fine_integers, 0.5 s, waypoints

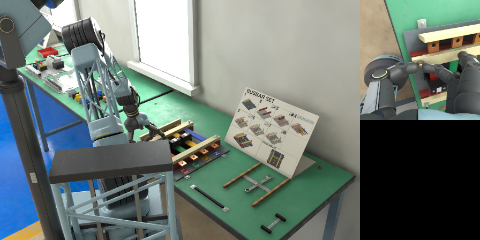R 673 -73 68, 8 -19 -98, 37 -90 21, 8, tips 0 -16 157, 30 99 174, 0 16 160, -30 101 174. Base. Camera -882 -93 1066, 86 -9 -49, -13 -99 -4
67283,-7282,6834,28811,5705,545,842,0,-1619,15737,3034,9910,17392,0,1552,16024,-3034,10073,17376,0,0,0

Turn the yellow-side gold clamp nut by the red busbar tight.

67291,-7220,6777,25011,15882,1619,1566,0,-2019,15737,3034,9952,17371,0,1825,16019,-3034,10063,17384,2,-1,4
